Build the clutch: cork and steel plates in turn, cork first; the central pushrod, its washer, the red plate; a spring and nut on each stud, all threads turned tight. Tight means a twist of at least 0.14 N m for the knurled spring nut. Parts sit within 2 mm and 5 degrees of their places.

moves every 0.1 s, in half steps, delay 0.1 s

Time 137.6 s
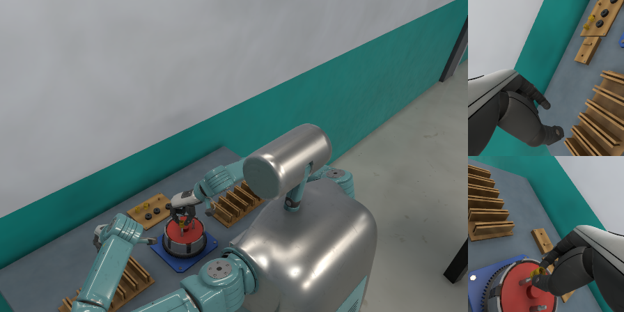C539 R478752475500600500403500523004t515534624i516562626m506544569e545727524 L428740427478597486553500415021t515478625i515428626m506457574e446702341

R505526504503500512500
R503538503502500510500
R501544503
R500542500
R500532500
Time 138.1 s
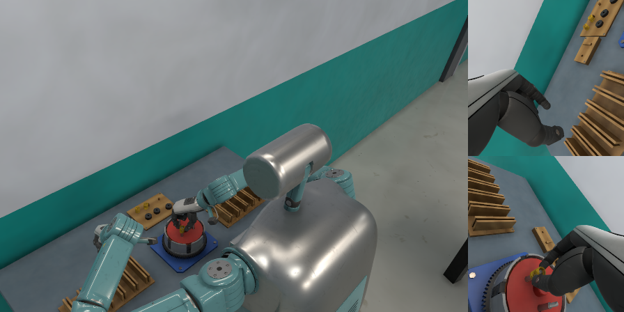C539 R478760475494600502403494523004t515534624i516562626m506544569e549732525 L428740427478597486553500415021t515478625i515428626m506457574e446702341

R500518500
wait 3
Rt500502499i500497499
Rt500501500i500499500
Rt500499500i500501500
Rt500499500i500502500
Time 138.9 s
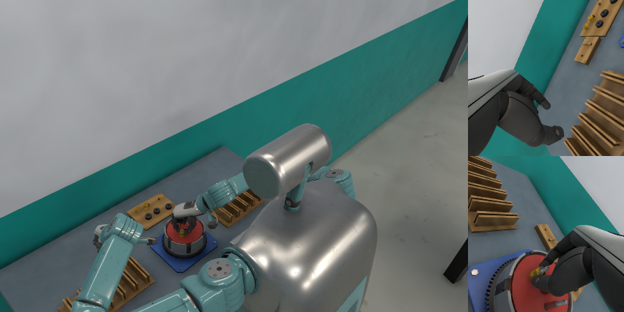C539 R478763475494600502403494523004t515533624i516562626m506544569e550735524 L428740427478597486553500415021t515478625i515428626m506457574e446702341

Rt500498500i500503500
Rt500497500i500503500
Rt500494500i500505500m500500502
Ri500503500
Rt500496500m500499503
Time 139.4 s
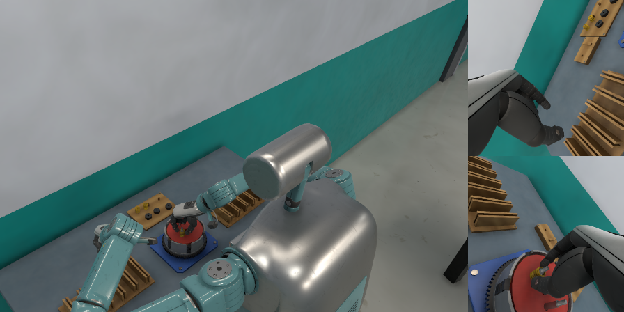C539 R478763475494600502403494523010t515530624i516566626m506543569e550735524 L428740427478597486553500415021t515478625i515428626m506457574e446702341

Rm500500502
Rm500500502
Rm500500502
R500482500i499500499m500500502
R500450500
R486438516500506500500e478460506
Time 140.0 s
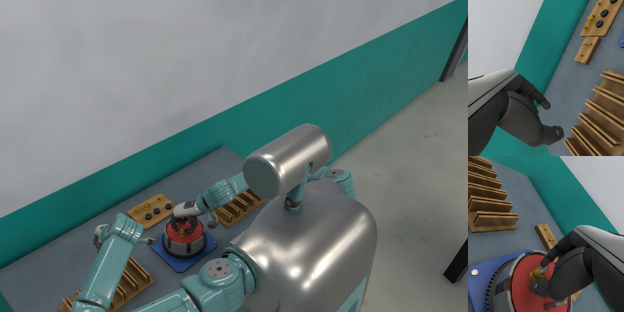C539 R478762475494600502403494523014t515526624i516568626m506543574e550734524 L428740427478597486553500415021t515478625i515428626m506457574e446702341

R463450540501514498500
R444474563499520497500
R437498573498522499500
R437516575498524499500
R437526575499524497500
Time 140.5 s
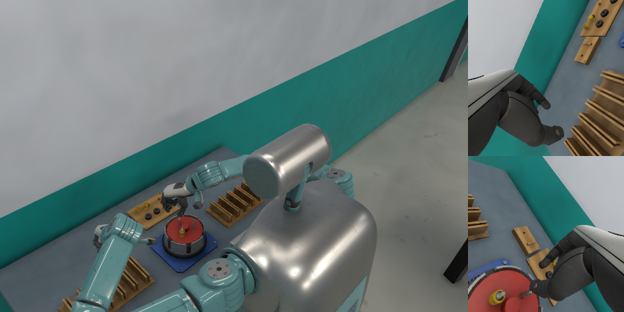C539 R468752487496600502407496535014t515526624i515568625m507543574e545727525 L428740427478597486553500415021t515478625i515428626m506457574e445702341

R435532574501522498500
R437536573500522500500e481494483
R438540571500522500500e477492479
R440542572500522500500
R442548566500522500500
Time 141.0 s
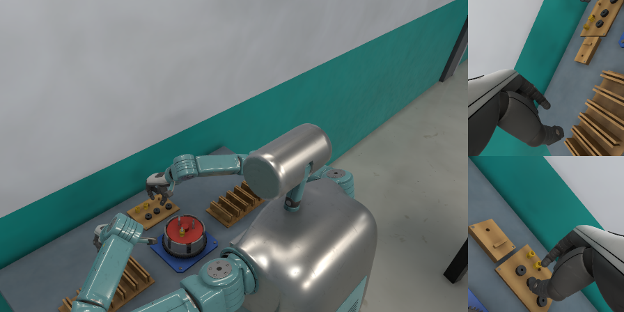C539 R451761507499600501416499554014t515526624i515568625m507543574e540725520 L428740427478597486553500415021t515478625i515428626m506457574e446702341

R446550559500520500500
R458550547500516500500e464486462
R474548530500512500500e474484474
R488536517e485492485
R496516505502502501500
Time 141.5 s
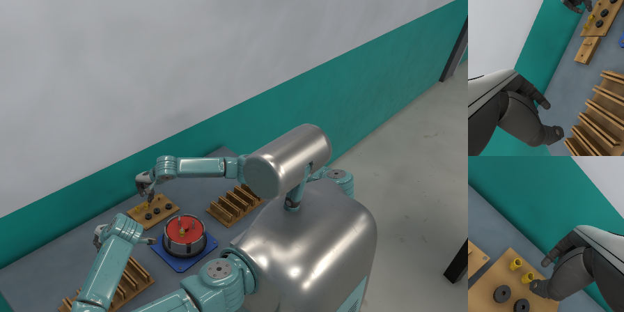C539 R440773521501600500426501567014t515526624i515568625m507543574e531723511 L428740427478597486553500415021t515478625i515428626m506457574e445702341

R499504502
hold
hold
R501516498
R501532498e501504498
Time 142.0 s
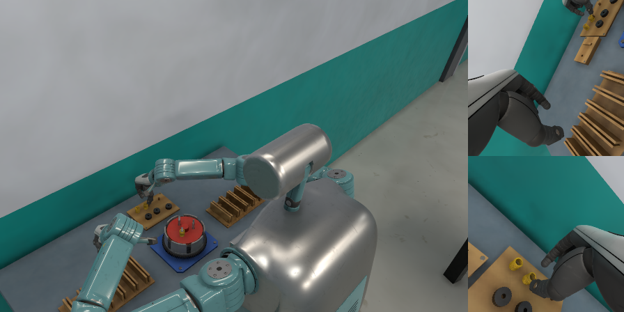C539 R439776522500600500427500568014t515526624i515568625m507543574e530722510 L428740427478597486553500415021t515478625i515428626m506457574e446702341

R501534498e499502497
R500522500
R500512500
hold
hold
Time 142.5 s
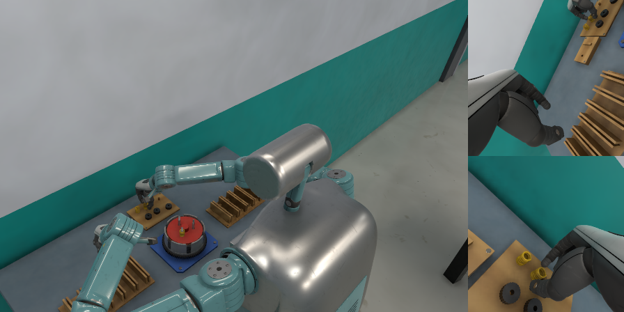C539 R439782521500600500427500568014t515526624i515568625m507543574e530724509 L428740427478597486553500415021t515478625i515428626m506457574e445702341

hold
Rt500505500i500496500
hold
Rt500505500
Rt500505500i500496500
Rt500504500i500496500
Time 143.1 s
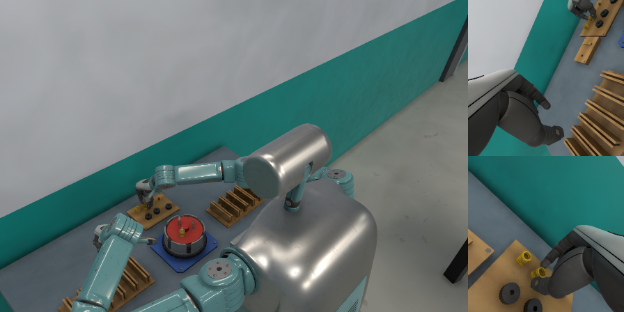C539 R439782521500600500427500568008t515531624i515565625m507543574e530724509 L428740427478597486553500415021t515478625i515428626m506457574e445702341

Rt500504500
Rt500501500i500499500
Rt500504499i500497499m500500498
Rm500500497
Rt500505499i501495499m500500497
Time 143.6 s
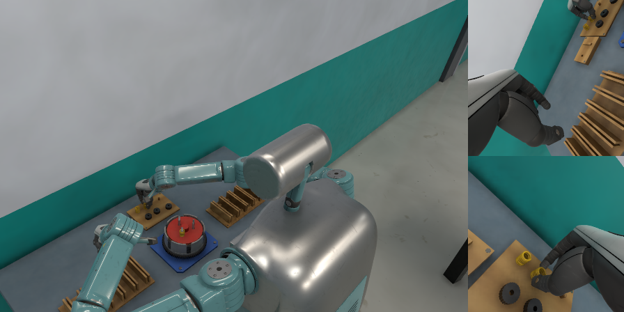C539 R439782521500600500427500568005t515533625i515563625m507543574e530724509 L428740427478597486553500415021t515478625i515428626m506457574e445702341

R501488498m500500497
R503464497499502502500m500500497e503474519
R516444488499504502500e513466536
R539440471500506500500e527472549
R556442457499506497500
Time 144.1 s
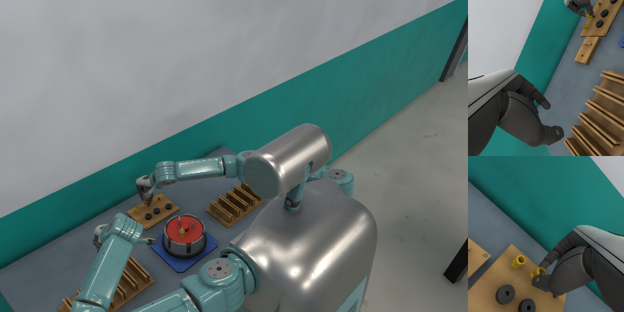C539 R440775520499600500428499569004t515534625i516562625m507543569e531720513 L428740427478597486553500415021t515478625i515428626m506457574e446702341

R566446450499506497500
R570450445498508499500
R571454444500508500500
R571456444501508498500e517484521
R572458444499508497500
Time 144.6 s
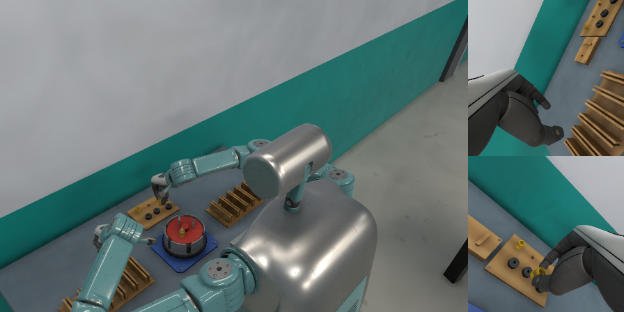C539 R457761507499600500432499573004t515534625i516562625m507543569e540716524 L428740427478597486553500415021t515478625i515428626m506457574e446702341

R573460443499508497500
R573462443499508497500e501466507
R571466444499506497500t502505499i500496499e497440507
R570474445501506498500e493436501
R559490454499506497500e493450497
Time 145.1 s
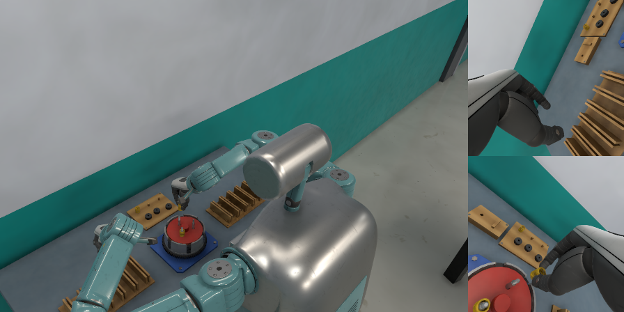C539 R476751492499600500437499578004t515534625i516562625m507543569e541708527 L428740427478597486553500415021t515478625i515428626m506457574e446702341

R541508466499506497500e492466494
R522516479e493482495
R508510492e498492499
hold
hold
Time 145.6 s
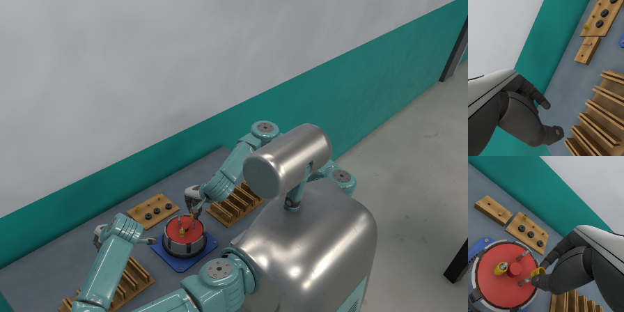C539 R486751484500600501440500580004t516534625i515562626m507543569e540700526 L428740427478597486553500415021t515478625i515428626m506457574e446702341

hold
R501516498504500502500e495492496
R503532497506500501500e491488492
R502540496e491500492
R501540498502500501500
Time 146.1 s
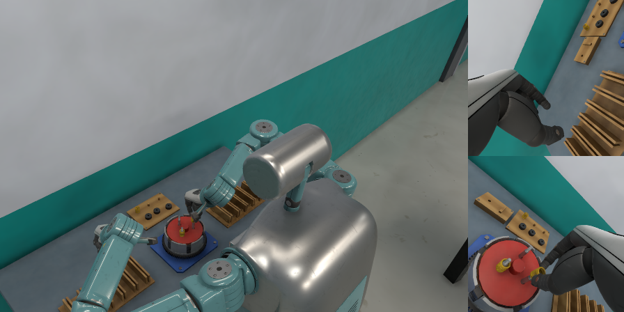C539 R486756484500600503440497580004t516534625i515562626m507543569e539699525 L428740427478597486553500415021t515478625i515428626m506457574e445702341

R500536500t500504498
R500528500
R500516500
hold
hold
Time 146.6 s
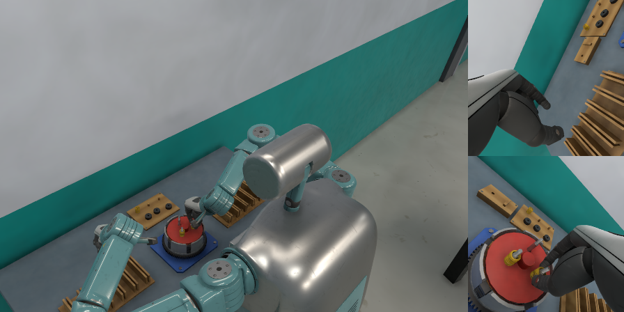C539 R486763484500600504440497580004t516534624i515562625m507543569e538703524 L428740427478597486553500415021t515478625i515428626m506457574e445702341

hold
Rt500502500i500498500
Rt500500501i500499500
Rt500499500i500501500
Rt500498500i500502500
Rt500498499i500503499
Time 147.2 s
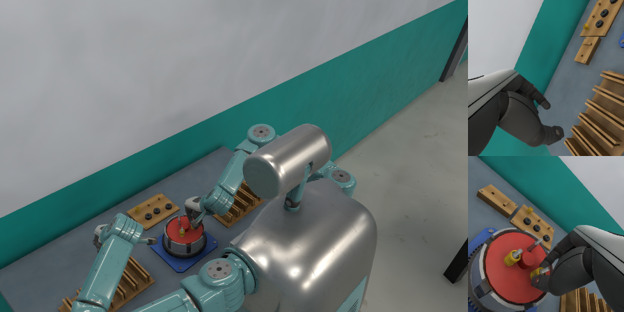C539 R486763484500600504440497580005t516533625i515563626m507543569e538703524 L428740427478597486553500415021t515478625i515428626m506457574e445702341

Rt500497500i500503500
Rt500495500i500504500m500500502
Rt500495500
Rm500499503
Rm500500502
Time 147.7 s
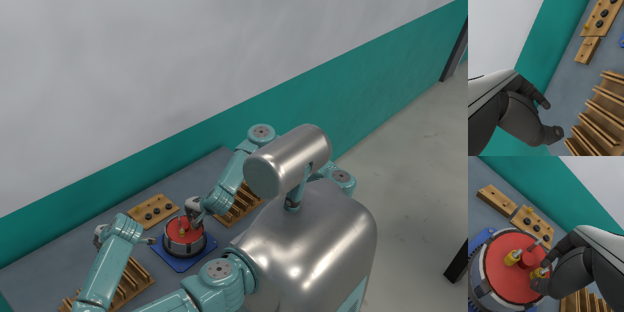C539 R486763484500600504440497580012t515528624i515567626m507543570e538703524 L428740427478597486553500415021t515478625i515428626m506457574e445702341

R500482500m500500502
R500448500500496500500m500500502
R482436512500488500500m499500502
R450450530501476503500m499501502e520462515
R426476544502466505500e524476519
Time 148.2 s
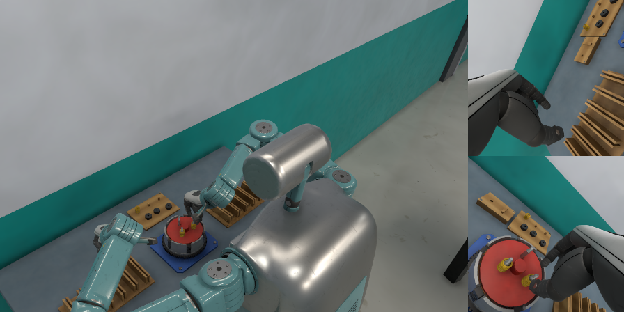C539 R485755485499600504437497578014t515526624i515568626m507543573e539698526 L428740427478597486553500415021t515478625i515428626m506457574e445702341

R417500551502464505500e521498518
R414518552502464505500e514516513
R414528552502462505500e508522508
R415534550501462507500e503526503
R417536551499462506500
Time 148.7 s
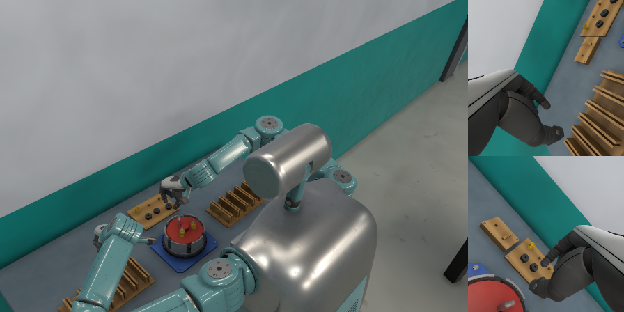C539 R463754498495600504416493553015t515526624i515568626m506544574e543697529 L428740427478597486553500415021t515478625i515428626m506457574e446702341

R417540549501462507500
R418544547501462507500
R423550545502464505500
R427552542502466505500
R441552535502470505500
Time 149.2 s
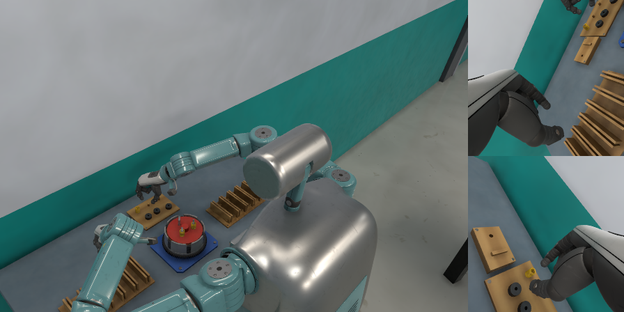C539 R442765511489599502403489522015t515526624i515568626m506544574e539706525 L428740427478597486553500415021t515478625i515428626m506457574e446702341

R462552523500478504500
R482542512500488504500
hold
hold
hold
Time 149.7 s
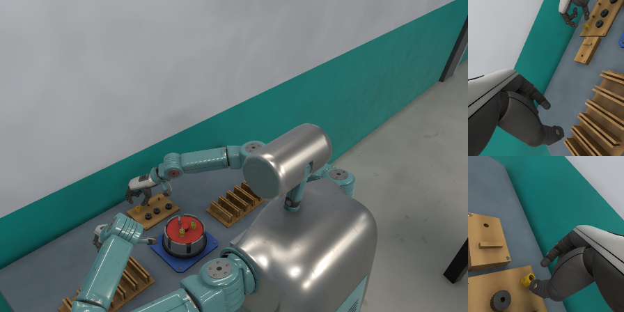C539 R433775516486599501401486506015t515526624i515568626m506544574e534716517 L428740427478597486553500415021t515478625i515428626m506457574e446702341

R498518499
R498534499
R501534498
R500524500
R500512500
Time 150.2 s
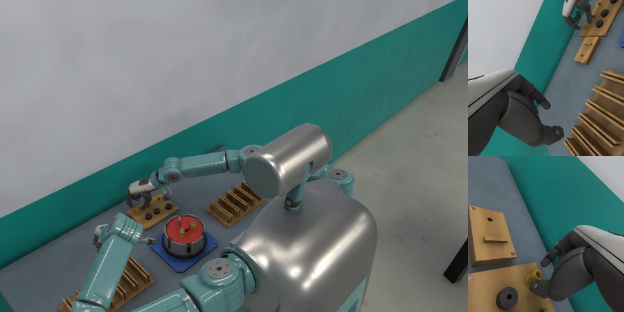C539 R433781516486599501401486506015t515526624i515568626m506544574e533719516 L428740427478597486553500415021t515478625i515428626m506457574e446702341

hold
hold
hold
Rt500504500i500494500
hold
Rt500504500i500494500
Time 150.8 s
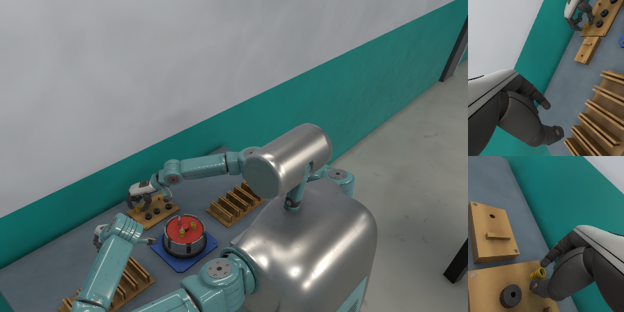C539 R433782516486599501401486506012t515528624i515566626m506544574e533720515 L428740427478597486553500415021t515478625i515428626m506457574e446702341

Rt500504500i501493500
Rt500504500i501494500
Ri501493500
Rt500502499i500496498m500500499
Rt500503499i500495498m500500497
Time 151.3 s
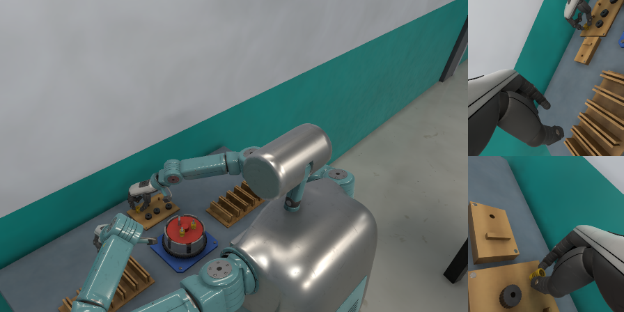C539 R433782516486599501401486506006t515531625i516559627m506544575e533720515 L428740427478597486553500415021t515478625i515428626m506457574e446702341

Rt500504499i500496498
Ri500497499m500500497
R500488500500498500500m500500497e499486506
R503462499
R516442489500494500500
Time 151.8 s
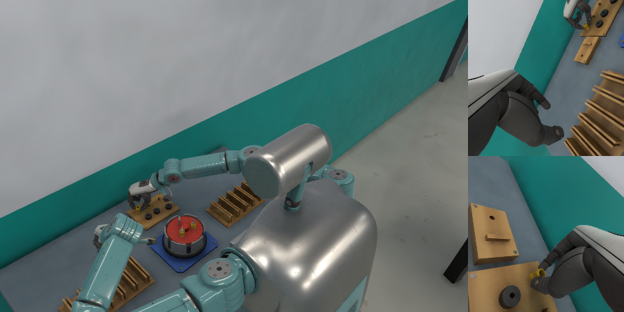C539 R433780516486599501401486505006t515531625i516559626m506544571e533719515 L428740427478597486553500415021t515478625i515428626m506457574e446702341

R541434472500486500500m500500498
R562434459500480500500
R570438454499478497500
R572444451499476497500e552458547
R575448448498478499500e550460540 L500500500
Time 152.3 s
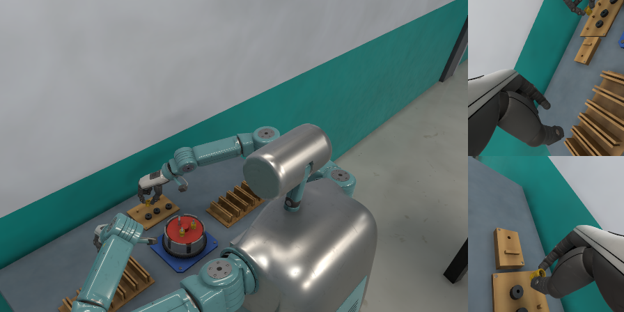C539 R446763507486599499401486490006t515531625i516559626m506544569e543708529 L428740427478597486553500415021t515478625i515428626m506457574e446702341

R578450447498478499500e550464535
R578452447498478499500
R575460448499478497500
R573466449501478498500
R563482456500482500500
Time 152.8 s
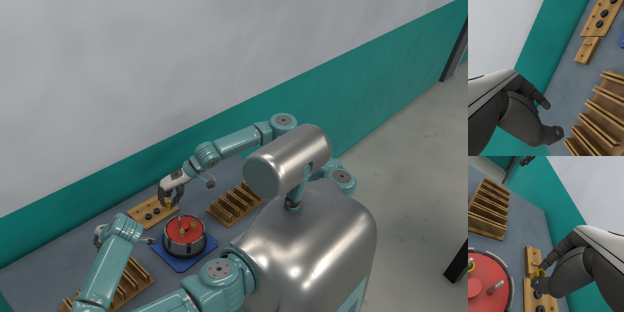C539 R466751493486599496405486471006t515531625i516559626m506544569e557699538 L428740427478597486553500415021t515478625i515428626m506457574e445702341

R546504470498486499500
R525514483
R510510491
hold
hold
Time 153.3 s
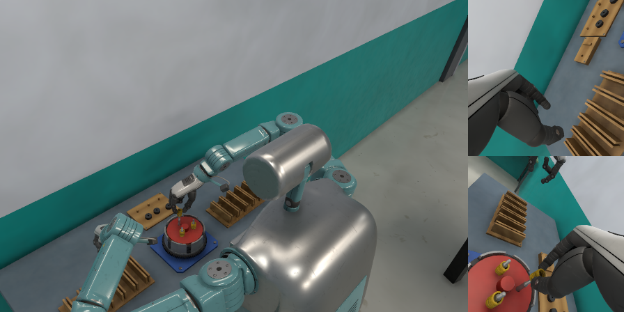C539 R474751487487599494408486463006t515531625i516559626m506544569e562699540 L428740427478597486553500415021t515478625i515428626m506457574e445702341

hold
R496516500503498497500e491496496
R493532501507498494500
R495542502504500495500
R499544502
R500538500
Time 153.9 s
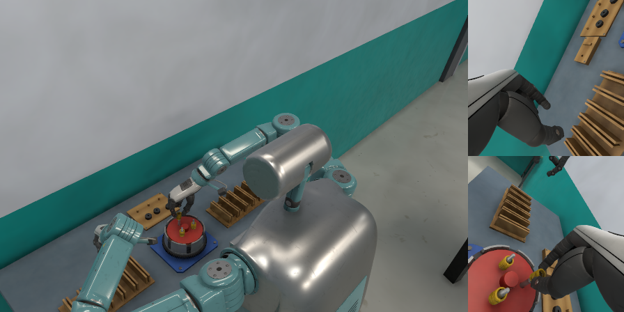C539 R473757487490599497408490462006t515531625i516559626m506544569e559700539 L428740427478597486553500415021t515478625i515428626m506457574e445702341

R499528497
R501516498
R500506500
hold
R500500500
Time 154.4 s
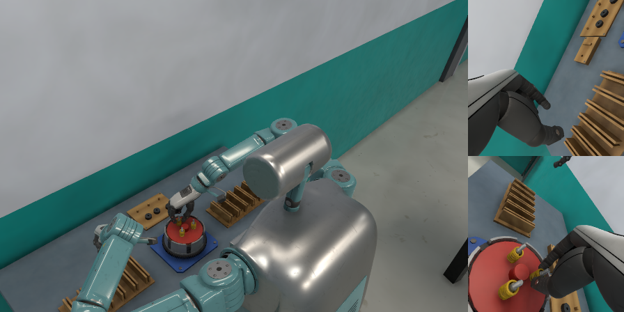C539 R473763487490599497408489463006t515531625i516559626m506544569e559704539 L428740427478597486553500415021t515478625i515428626m506457574e445702341

Rt500503499i500498499
Rt500501500i500499500
Rt500499500i500501500
Rt500498500i500501500
Rt500498500i500502500
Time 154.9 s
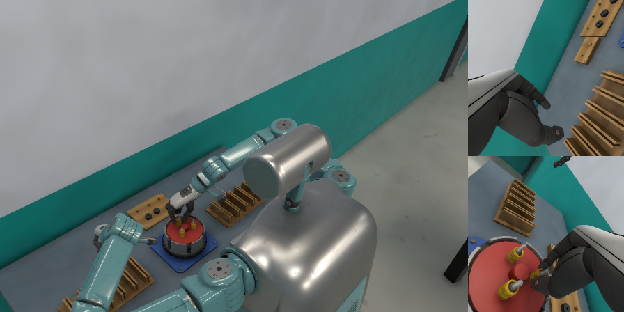C539 R473763487490599497408489463007t515530625i516560626m506544568e559704539 L428740427478597486553500415021t515478625i515428626m506457574e445702341

Rt500497500i499503500
Rt500495500i499508500m500500501
Rt500497500m500500502
Rt500499500
Rm500500502
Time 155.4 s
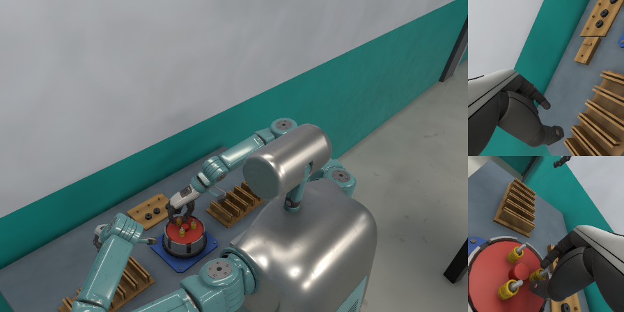C539 R473763487490599497408489463015t515525625i515567626m506544570e559704539 L428740427478597486553500415021t515478625i515428626m506457574e445702341

R500496500m500500502
R500474500m500500502
R500452500m500500502
R500448500m500500502
R500456500e504468502
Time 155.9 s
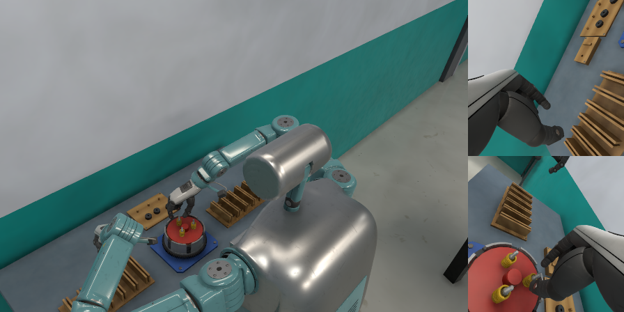C539 R473757487490599497408489463015t515526625i515568626m506544572e559701539 L428740427478597486553500415021t515478625i515428626m506457574e445702341

R500474500
Rm500500501
hold
R500500500
hold
Rt500496501i501505501m500500505
Rt500485502i500518502m499505523
Rt500472501i506529501m498528544
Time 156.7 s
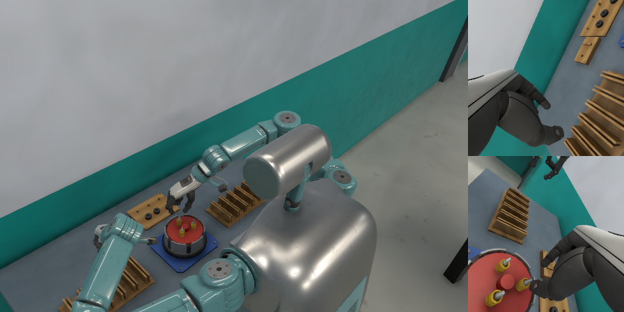C539 R474752487490599497408489463016t515525625i515569626m506544575e560697539 L428740427478597486553500415021t515478625i515428626m506457574e445703341

Rt500469498i505530498m498548545
Rt500475496i506521496m500557528
Ri505510497m503534509
Rm502521500
hold
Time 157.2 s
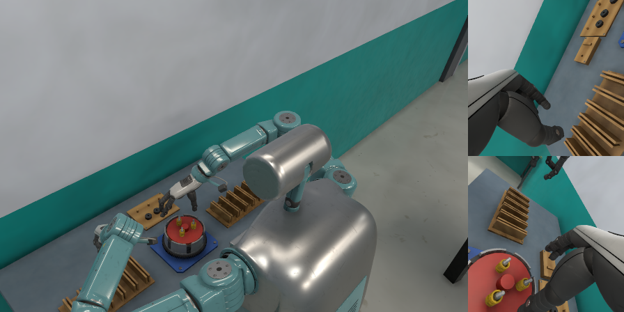C539 R474752487490599497408489463095t515490624i521602625m505598626e560697539 L428740427478597486553500415021t515478625i515428626m506457574e445703341

hold
R496490509500502500500t500508502i501500500m500496500
R492484518501506498500t500514501i500495499m500489500
R487494534501510498500t500516501i500491499m500488500
R483510543502514496500t500512500i500492499m500488500
